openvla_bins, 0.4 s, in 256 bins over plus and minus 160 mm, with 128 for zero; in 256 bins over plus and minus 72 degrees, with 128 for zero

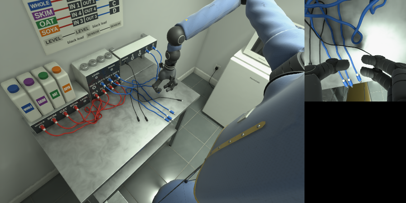R 67 -71 1098, -15 66 74, 88 -25 40, 24, tips 0 -24 159, 15 22 160, -15 22 160. Base. Camera 898, 10 -63 -77

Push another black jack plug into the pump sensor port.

185 144 155 138 92 81 40 128 128 128 128 128 128 128 128 128 128 128 128
